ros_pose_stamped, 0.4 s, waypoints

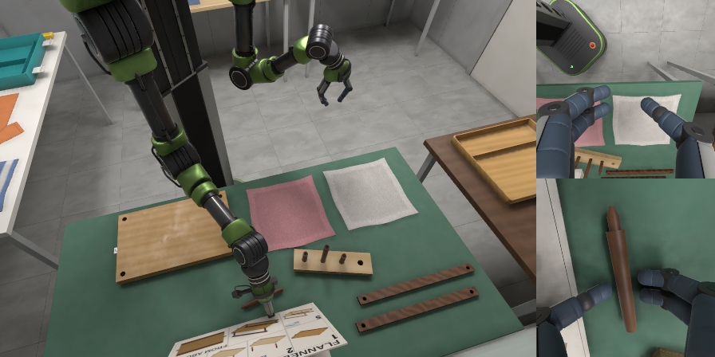R 528 -356 801, 1 0 -100, -84 54 -1, 28, tips 0 -23 129, 12 21 131, -12 22 131. L 374 294 1068, 0 0 -100, 72 70 0, 36, tips 0 27 145, 12 -26 147, -12 -26 146. Base. Camera 722 -533 1773, -38 46 -80, 81 59 -4
right_pose: {position: {x: 0.5283, y: -0.3560, z: 0.8006}, orientation: {x: -0.481, y: 0.877, z: -0.002, w: 0.002}}
right_gripper: {position: 0.0278}
right_thumb: {thumb_x: 0.0000, thumb_y: -0.0235, thumb_z: 0.1293}
right_index: {index_x: 0.0115, index_y: 0.0212, index_z: 0.1307}
right_middle: {middle_x: -0.0115, middle_y: 0.0216, middle_z: 0.1306}
left_pose: {position: {x: 0.3740, y: 0.2938, z: 1.0678}, orientation: {x: -0.390, y: -0.921, z: -0.002, w: 0.000}}
left_gripper: {position: 0.0357}
left_thumb: {thumb_x: 0.0000, thumb_y: 0.0270, thumb_z: 0.1452}
left_index: {index_x: 0.0115, index_y: -0.0262, index_z: 0.1468}
left_middle: {middle_x: -0.0115, middle_y: -0.0255, middle_z: 0.1461}
base: {forward: 0.0000, left: 0.0000, turn_left: 0.000}

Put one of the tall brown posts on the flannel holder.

right_pose: {position: {x: 0.5268, y: -0.3556, z: 0.7985}, orientation: {x: -0.481, y: 0.877, z: -0.001, w: 0.000}}
right_gripper: {position: 0.0128}
right_thumb: {thumb_x: 0.0000, thumb_y: -0.0159, thumb_z: 0.1292}
right_index: {index_x: 0.0115, index_y: 0.0127, index_z: 0.1307}
right_middle: {middle_x: -0.0115, middle_y: 0.0131, middle_z: 0.1306}
left_pose: {position: {x: 0.3739, y: 0.2936, z: 1.0680}, orientation: {x: -0.390, y: -0.921, z: -0.002, w: 0.001}}
left_gripper: {position: 0.0359}
left_thumb: {thumb_x: 0.0000, thumb_y: 0.0273, thumb_z: 0.1452}
left_index: {index_x: 0.0115, index_y: -0.0259, index_z: 0.1462}
left_middle: {middle_x: -0.0115, middle_y: -0.0259, middle_z: 0.1462}
base: {forward: 0.0001, left: 0.0001, turn_left: 0.000}
